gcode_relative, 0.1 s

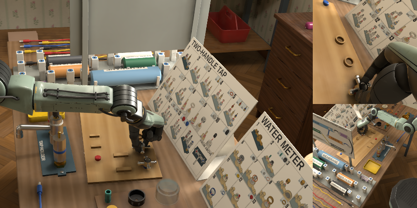R 719 138 34, 0 0 -100, 67 75 0, 4, tips 19 39 148, 21 73 149, 8 52 83, -13 48 74. Base. Camera 620 -978 929, 10 83 -55, 99 -6 9

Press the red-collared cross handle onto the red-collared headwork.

G91 G1 X0.0 Y0.0 Z0.8 A0.0 B0.0 C0.0 S0.0
M100 (thumb) 0.0 -1.2 0.2
M100 (index) -1.0 1.0 1.0
M100 (middle) 0.0 -0.2 -1.3
M100 (ring) 0.0 1.0 -0.8
